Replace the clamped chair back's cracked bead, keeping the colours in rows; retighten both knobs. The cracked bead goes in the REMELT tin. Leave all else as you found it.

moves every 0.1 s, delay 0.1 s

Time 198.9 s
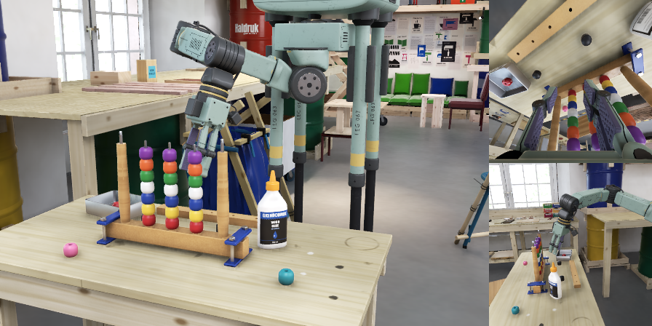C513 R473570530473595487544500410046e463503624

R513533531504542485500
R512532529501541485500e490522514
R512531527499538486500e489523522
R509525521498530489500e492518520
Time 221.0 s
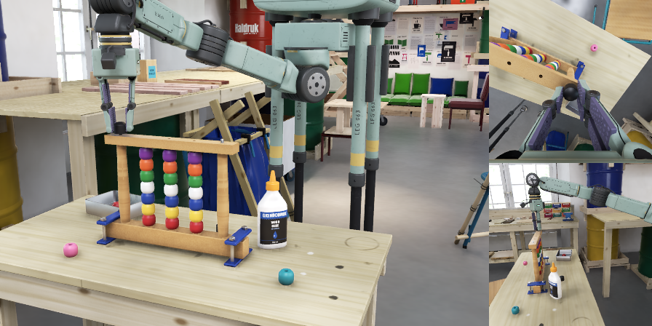C513 R437542515500600501402500520024e477504592

R499500499500562501500
R499500499500562501500
R498500500500563501500
R498500500500563501500
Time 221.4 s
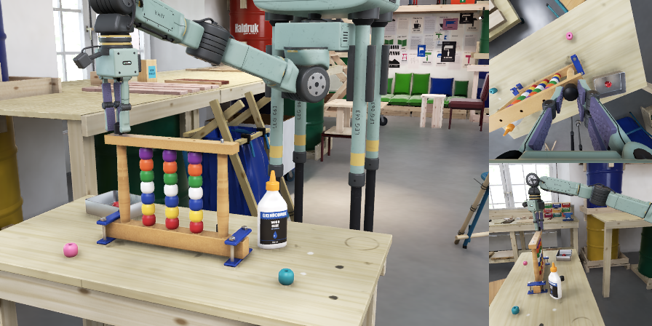C513 R437542515501600500454500589024e477503593

R498500500500562501500
R499500500501562501500
R499500500501562501500
R499500500501563501500
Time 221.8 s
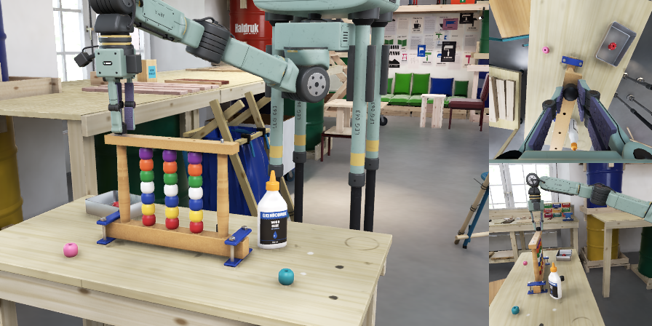C513 R437542515500600500540500592024e478502593

R499500500501562501500
R499500500501563501500
R499500500500563500500
R499500501500561500500
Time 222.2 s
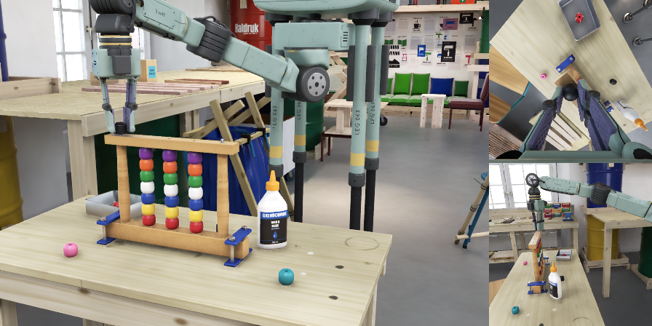C513 R437542515500600500597500525024e478501593

R499500501500544500500
R499500500500520500500
hold
hold
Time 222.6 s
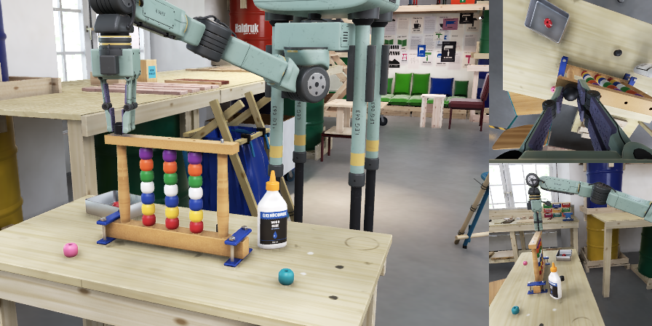C513 R437542515500600500599500485024e478501593

R499500500500499500510
hold
R500500500
hold
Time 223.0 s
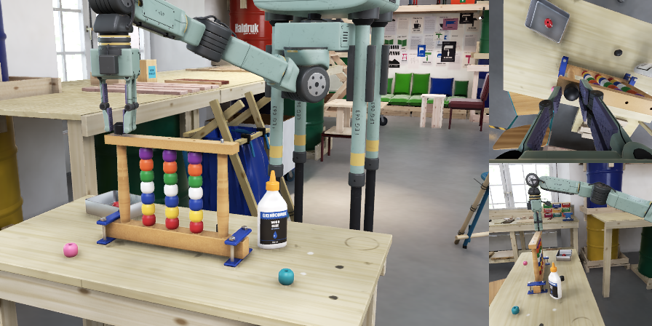C513 R437542515500600500599500486034e478501593

hold
R500500500500483500500
R500500500500458500500
R500500500500442500500
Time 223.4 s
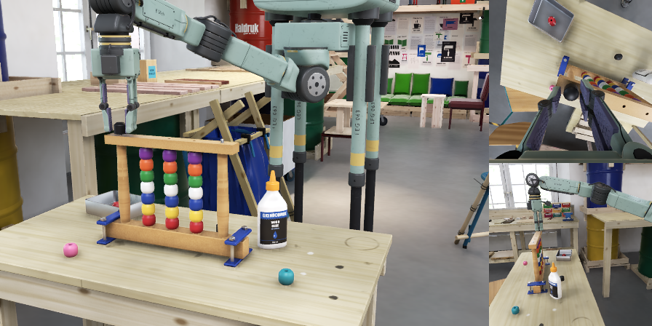C513 R437542515500600500599500513034e478501593

R500500500500438500500
R500500500500438500500
R500500500500439500500
R500500500500438500500
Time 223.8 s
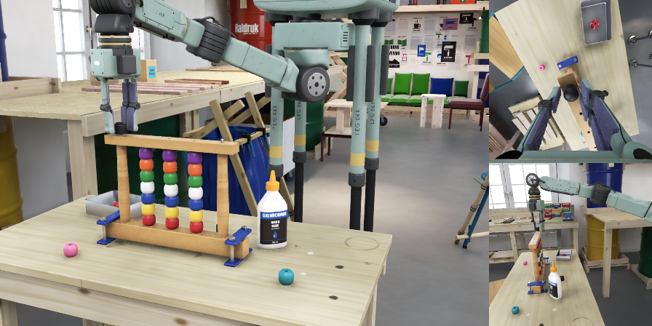C513 R437542515500600500552500586034e478502593

R500500500500438500500
R500500500500437500500
R500500500500437500500
R500500500500439500500
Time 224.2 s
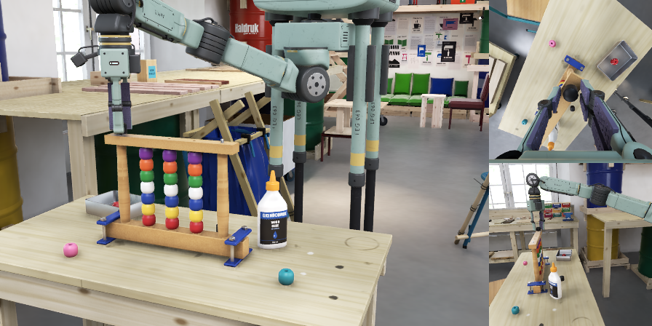C513 R437542515500600500466500594034e477503593

R500500500500438500500
R500500500500438500500
R500500500501437500500
R500500500501439500500
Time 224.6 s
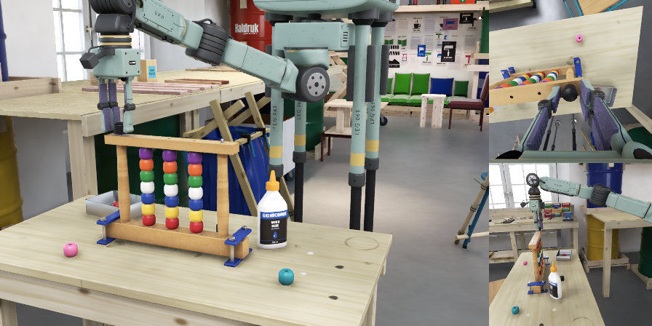C513 R437542515500600500405500532034e477503593

R501500499500438500500
R500500500500438499500
R500500500500438499500
R500500500500437500500
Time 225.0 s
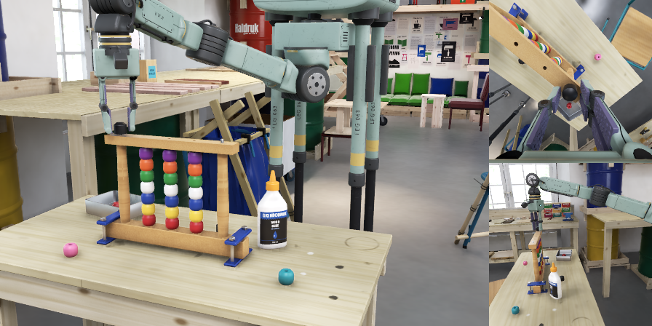C513 R437542515500600500416500446034e477504592

R500500500500437500500
R500500500500438500500
R500500500500439500500
R500500500500437500500
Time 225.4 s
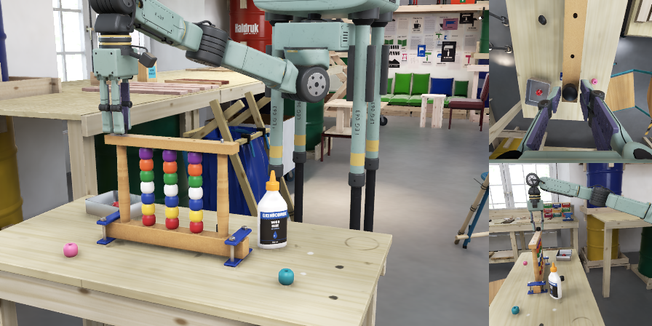C513 R437542515500600500489500401034e477505593

R500500500500438500500
R500500500500438500500
R500500500501439500466
R500500500501455500500
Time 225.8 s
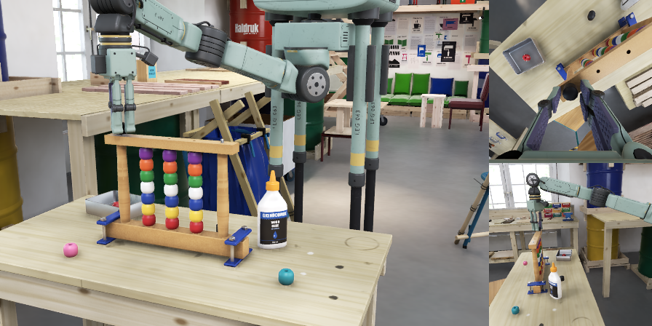C513 R437542515500600500571500429034e477505592

R500500499500480500500
R500500500500495500500
hold
hold
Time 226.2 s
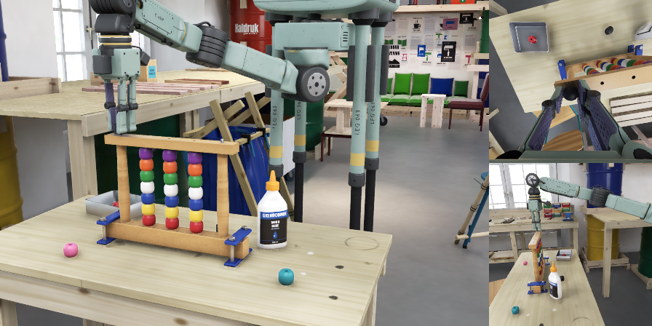C513 R437542515500600501583501444025e477505592

hold
hold
R500500500500501500500
R500500500500518500500
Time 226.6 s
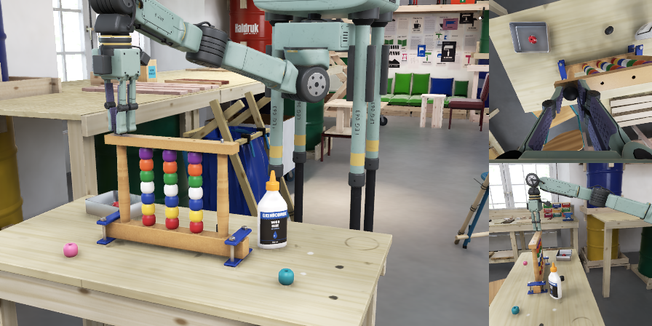C513 R437542515500600501582501443024e477505592

R500500500500542500500
R500500500500557500500
R500500500500562500500
R500500500500562501500
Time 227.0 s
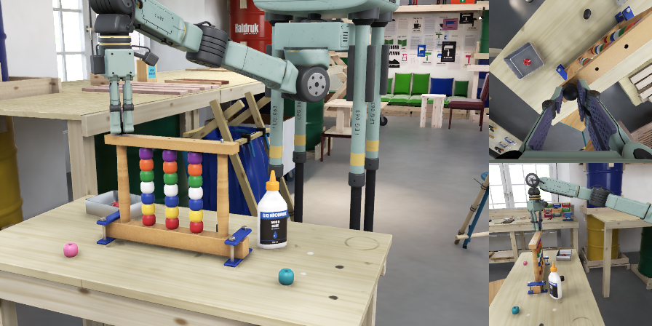C513 R437542515500600501524501403024e477505592

R500500500500562501500
R500500499500562501500
R500500499500563501500
R500500499500563501500
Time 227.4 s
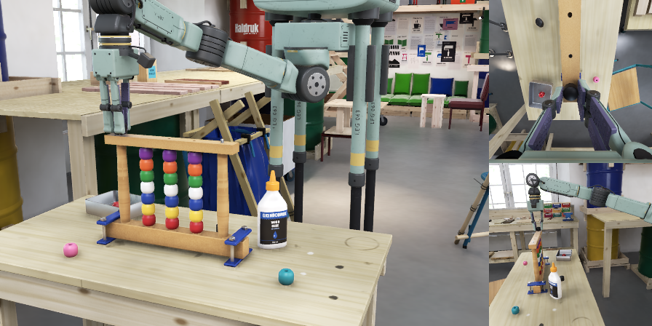C513 R437542515500600501440501420024e477505592

R500500499500562500500
R500500499499562501500
R499500499500562501500
R499500499500563501500
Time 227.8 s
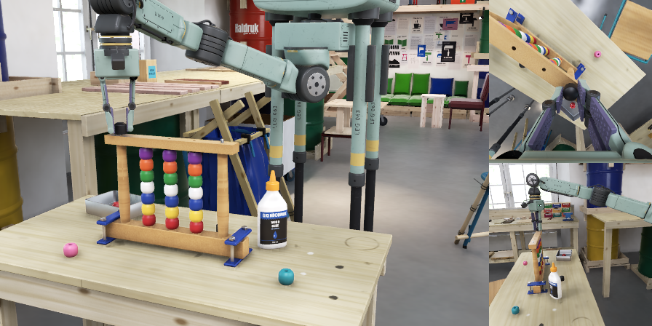C513 R437542516500600501400500497024e477504592

R499500499500562501500
R499500499499562501500
R499500499500563501500
R498500499500563501500
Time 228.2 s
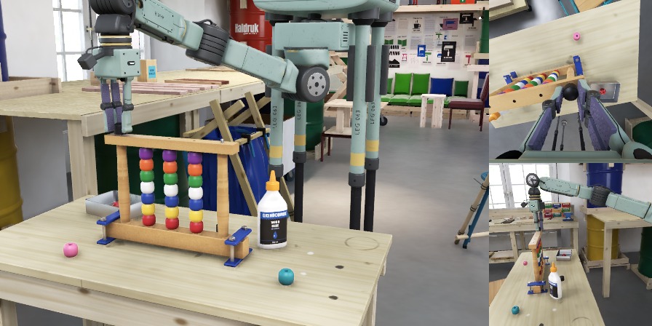C513 R437542515501600501434500575024e477504592

R498500499500564501500
R498500499500562502500
R498500500500562502500
R498500500500563501500e502494500
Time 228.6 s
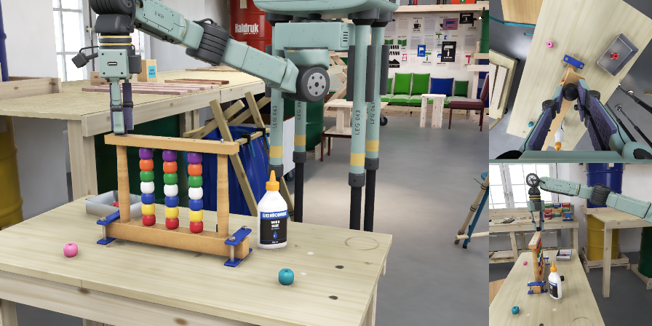C513 R437542515500600500518500598024e477503593

R498500500500563500500
R499500500501561501500
R499500500501563501500
R499500500500562500500
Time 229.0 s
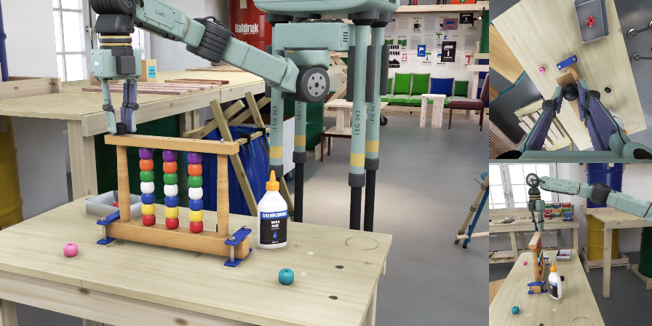C513 R437542515500600501588500547024e478501593

R499500500500562500500
R499500500500545500500
R499500500500521500500
hold
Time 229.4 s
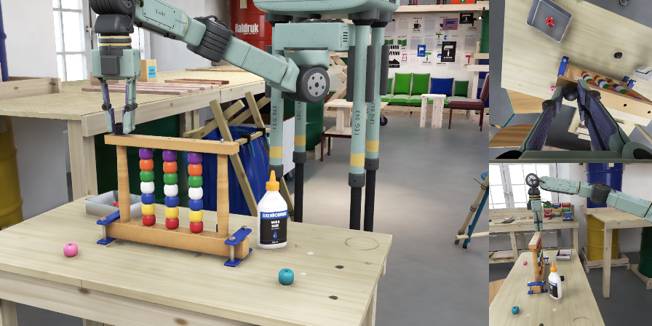C513 R437542515500600501599500486024e479501592

hold
R500500500500499500510
hold
hold
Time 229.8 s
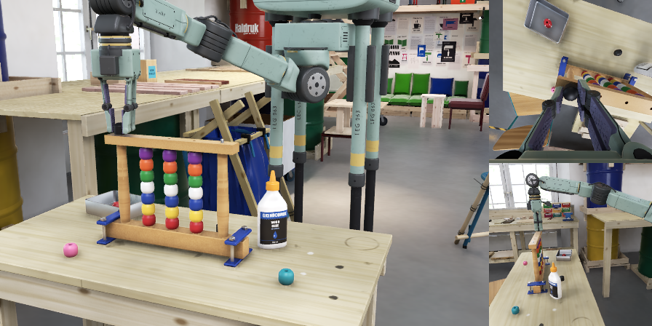C513 R437542515500600500599500486029e479501592

hold
R500500500500499500500
R500500500500482500500
R500500500500458500500
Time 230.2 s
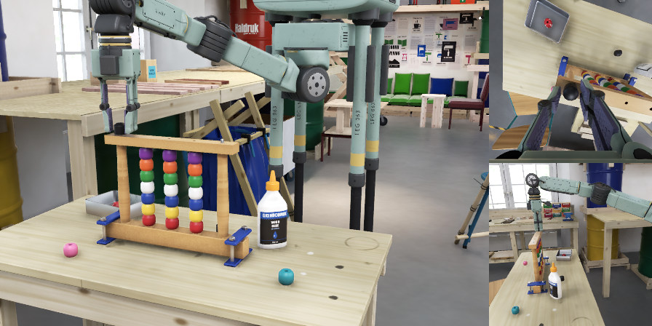C513 R437542515500600500600500495034e479501592

R500500501500443500500
R500500500500439500500
R499500500500437500500
R500500499500436500500
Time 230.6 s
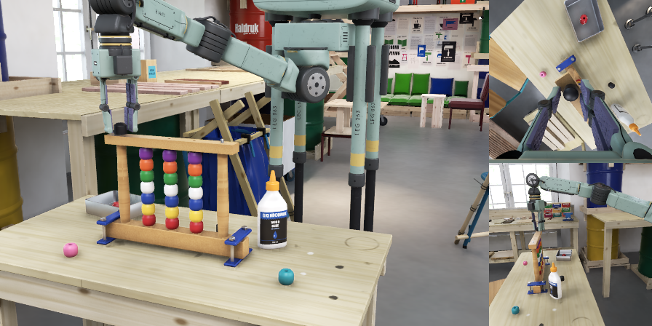C513 R437542515500600500570500571034e478502593

R500500500500437500500
R500500500500438500500
R500500500500437500500
R500500500500438500500
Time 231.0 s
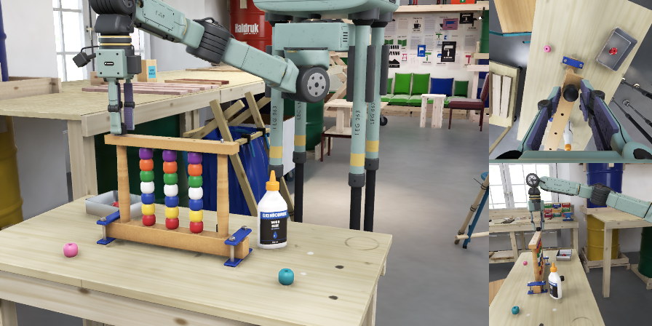C513 R437542515500600500488500599034e478502593

R500500500501437500500
R500500500501437500500
R501500499500438499500
R500500500500438499500
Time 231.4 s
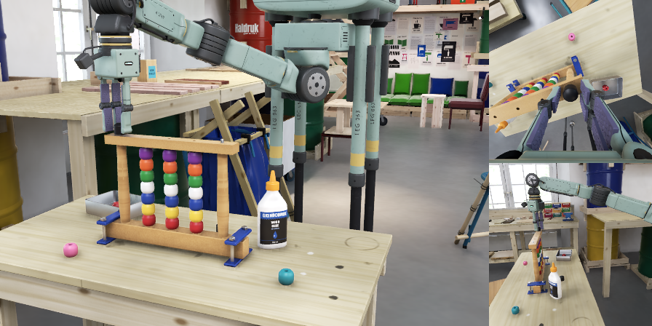C513 R437542515500600501415500553034e478503592

R500500500500437500500
R500500500500438500500
R500500500500437500500
R500500500500438500500
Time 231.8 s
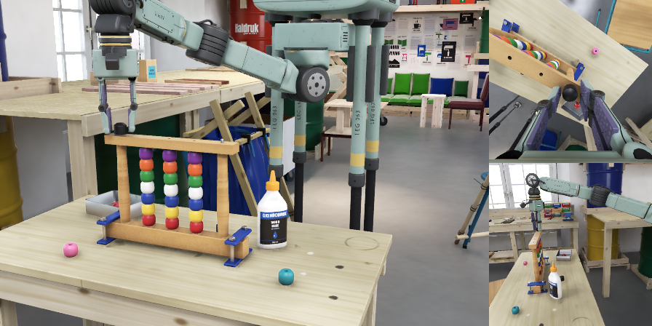C513 R437542515500600500406500466034e477504592

R500500500500438500500
R500500500500438500500
R500500500500438500500
R500500501501439500500
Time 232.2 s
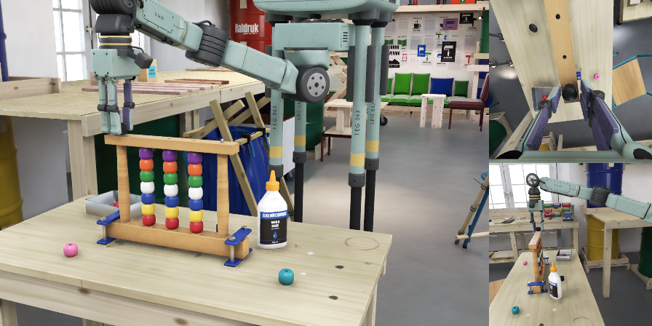C513 R437542515500600500468500405034e477505593

R500500500501438500500
R500500500500437499500
R500501500500437499500
R499500500500439500466
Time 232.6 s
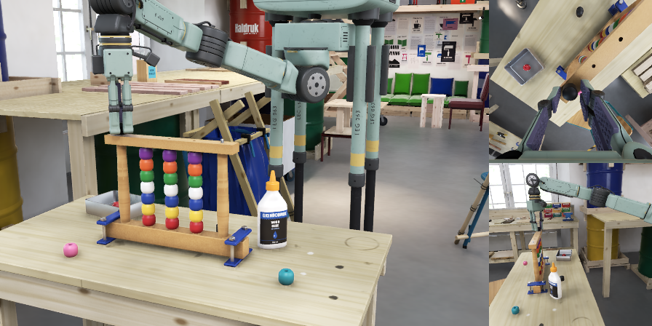C513 R437542515500600500554500416034e477505592

R500500499500456500500
R500500500500479500500
R500500500
hold
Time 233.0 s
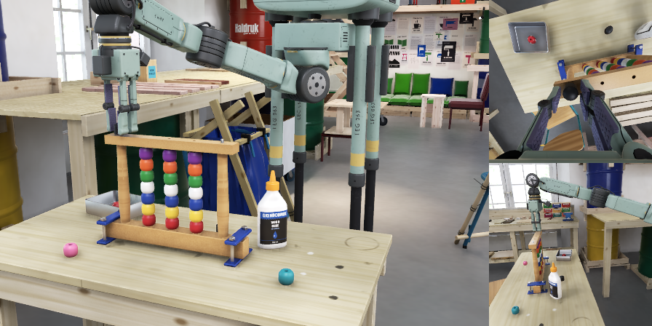C513 R437542515500600500582500443034e477505592

hold
hold
hold
hold
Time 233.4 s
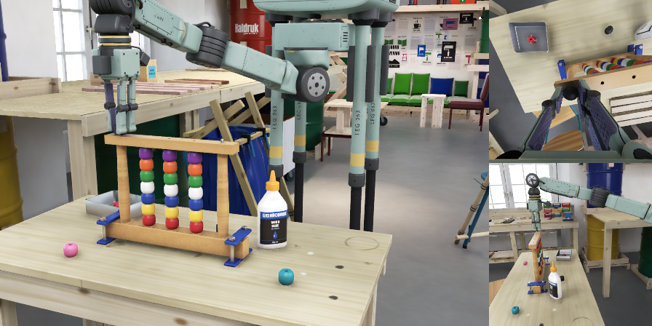C513 R437542515500600500582500443024e477505592

hold
hold
R500500500500517500500
R500500500500542500500
